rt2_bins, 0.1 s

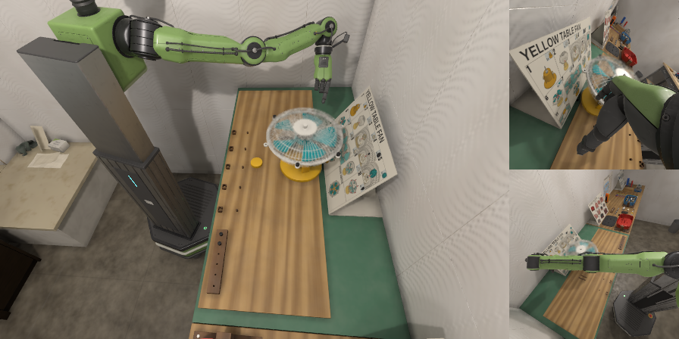R 323 -717 234, 5 -1 -100, -97 -22 -5, 66, tips 15 -8 124, 15 102 125, 6 44 74, -10 40 66. Base. Camera -583 -811 887, 55 26 -79, 35 -93 -7

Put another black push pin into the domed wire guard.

0 133 134 121 123 128 116 79 128 128 128 128 128 128 128 128 128 128 128 128 128 128 128
